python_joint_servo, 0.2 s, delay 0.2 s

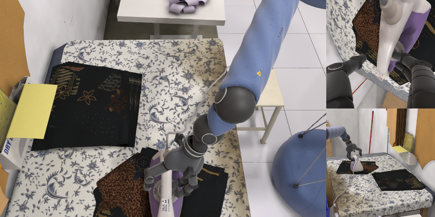R joints 112 -5 -111 69 -55 8 -16, 948 318 123, 42 27 -87, -90 -4 -44, 73, tips 0 -50 177, 15 38 177, -15 53 178. Torso joints 444. Camera 946 571 945, 1 -54 -84, -100 0 0
arm.servo_j([1.960, -0.088, -1.929, 1.206, -0.952, 0.131, -0.272])
arm.gripper.move(0.073)
arm.move_thumb(0.000, -0.050, 0.177)
arm.move_index(0.015, 0.038, 0.177)
arm.move_middle(-0.015, 0.053, 0.178)
torso.move(0.444)

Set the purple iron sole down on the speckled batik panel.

arm.servo_j([2.023, -0.044, -1.905, 1.294, -0.977, 0.140, -0.234])
arm.gripper.move(0.089)
arm.move_thumb(0.000, -0.056, 0.177)
arm.move_index(0.015, 0.056, 0.178)
arm.move_middle(-0.015, 0.054, 0.178)
